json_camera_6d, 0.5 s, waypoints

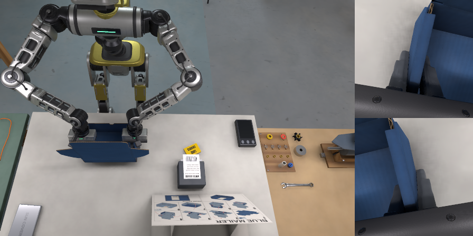R -431 152 1190, -9 73 67, -99 -2 -11, 11. L -199 150 1204, -8 74 67, -99 -2 -10, 16. Base. Camera 1176, 9 -47 -88
{"right": {"position": [-0.431, 0.152, 1.190], "rotation": [0.062, 0.680, -0.731, -0.994, -0.025, -0.107], "gripper": 0.011}, "left": {"position": [-0.199, 0.150, 1.204], "rotation": [0.059, 0.677, -0.733, -0.995, -0.021, -0.099], "gripper": 0.016}, "base": [0.000, 0.000, 0.000]}

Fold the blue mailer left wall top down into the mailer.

{"right": {"position": [-0.433, 0.159, 1.205], "rotation": [0.064, 0.671, -0.739, -0.994, -0.022, -0.107], "gripper": 0.009}, "left": {"position": [-0.197, 0.153, 1.202], "rotation": [0.060, 0.675, -0.735, -0.995, -0.021, -0.101], "gripper": 0.004}, "base": [0.000, 0.000, 0.000]}
